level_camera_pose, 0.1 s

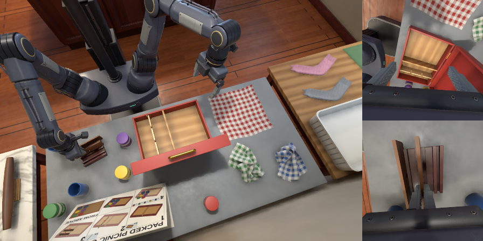R -490 864 194, 0 100 0, 51 0 -86, 5. L 83 619 408, -17 98 -12, 54 0 -84, 110. Base. Camera 1730, -2 93 38, 100 2 0
R377716298500600500551500414005 L521655352483598488554500416110 B500500500

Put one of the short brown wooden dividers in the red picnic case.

R377710298500600500551500414000
